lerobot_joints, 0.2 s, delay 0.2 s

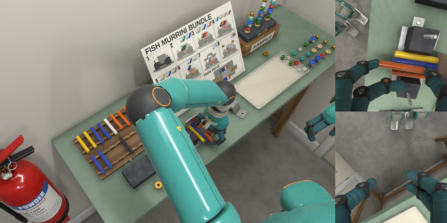R joints 87 64 -60 124 99 -95 -10, 362 -158 166, 0 0 -100, 0 100 0, 50, tips 0 -34 146, 12 33 147, -12 33 147. L joints 114 52 -116 103 -74 57 103, 456 155 59, 1 2 -100, 77 64 2, 54, tips 0 65 147, 12 -27 147, -12 15 123. Torso joints 479. Base. Camera -33 358 933, 57 -6 -82, -11 -99 0
{"right_j1.pos": 87.2, "right_j2.pos": 64.0, "right_j3.pos": -60.3, "right_j4.pos": 123.9, "right_j5.pos": 98.7, "right_j6.pos": -95.3, "right_j7.pos": -10.4, "right_grip.pos": 39, "right_thumb_x.pos": 0.0, "right_thumb_y.pos": -34.1, "right_thumb_z.pos": 145.7, "right_index_x.pos": 11.5, "right_index_y.pos": 32.7, "right_index_z.pos": 146.8, "right_middle_x.pos": -11.5, "right_middle_y.pos": 32.7, "right_middle_z.pos": 146.8, "left_j1.pos": 114.3, "left_j2.pos": 52.2, "left_j3.pos": -115.9, "left_j4.pos": 102.8, "left_j5.pos": -73.7, "left_j6.pos": 56.6, "left_j7.pos": 102.5, "left_grip.pos": 43, "left_thumb_x.pos": 0.0, "left_thumb_y.pos": 65.2, "left_thumb_z.pos": 146.7, "left_index_x.pos": 11.5, "left_index_y.pos": -27.0, "left_index_z.pos": 147.4, "left_middle_x.pos": -11.5, "left_middle_y.pos": 15.0, "left_middle_z.pos": 122.9, "t1.pos": 479.2, "forward.pos": 0.0, "left.pos": 0.0, "turn_left.pos": 0.0}

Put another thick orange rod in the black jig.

{"right_j1.pos": 87.2, "right_j2.pos": 64.0, "right_j3.pos": -60.3, "right_j4.pos": 123.9, "right_j5.pos": 98.7, "right_j6.pos": -95.3, "right_j7.pos": -10.5, "right_grip.pos": 40, "right_thumb_x.pos": 0.0, "right_thumb_y.pos": -33.9, "right_thumb_z.pos": 145.7, "right_index_x.pos": 11.5, "right_index_y.pos": 33.1, "right_index_z.pos": 146.9, "right_middle_x.pos": -11.5, "right_middle_y.pos": 33.1, "right_middle_z.pos": 146.9, "left_j1.pos": 114.3, "left_j2.pos": 52.3, "left_j3.pos": -115.9, "left_j4.pos": 102.8, "left_j5.pos": -73.7, "left_j6.pos": 56.6, "left_j7.pos": 102.5, "left_grip.pos": 41, "left_thumb_x.pos": 0.0, "left_thumb_y.pos": 59.4, "left_thumb_z.pos": 150.4, "left_index_x.pos": 11.5, "left_index_y.pos": -35.0, "left_index_z.pos": 147.3, "left_middle_x.pos": -11.5, "left_middle_y.pos": 15.0, "left_middle_z.pos": 122.9, "t1.pos": 479.1, "forward.pos": 0.0, "left.pos": 0.0, "turn_left.pos": 0.0}
